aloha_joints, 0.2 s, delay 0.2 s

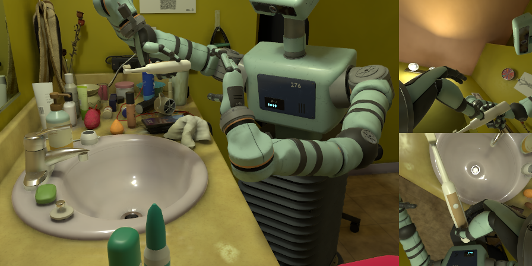R joints 115 63 -65 70 -92 135 -117, 527 -130 262, -46 84 -29, 10 -28 -95, 21, tips 14 25 105, 19 58 105, 3 58 104. L joints 86 29 -36 50 -25 100 63, 579 18 264, -44 -89 7, 5 -10 -99, 76, tips 12 5 105, 18 -83 105, 3 -84 105. Torso joints 131. Camera 1210 428 428, -76 -54 -36, -58 81 0
[1.505, 0.500, -0.623, 0.877, -0.438, 1.747, 1.101, 0.94, 0.012, 0.005, 0.105, 0.018, -0.083, 0.105, 0.003, -0.084, 0.105, 2.016, 1.098, -1.127, 1.226, -1.604, 2.356, -2.049, 0.26, 0.014, 0.025, 0.105, 0.019, 0.058, 0.105, 0.003, 0.058, 0.104, 0.131]

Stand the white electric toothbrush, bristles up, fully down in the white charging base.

[1.532, 0.513, -0.631, 0.768, -0.478, 1.876, 1.069, 0.94, 0.012, 0.005, 0.104, 0.018, -0.084, 0.105, 0.003, -0.084, 0.105, 2.058, 1.242, -1.160, 1.361, -1.745, 2.297, -1.908, 0.07, 0.014, 0.041, 0.101, 0.018, 0.049, 0.103, 0.003, 0.050, 0.101, 0.131]
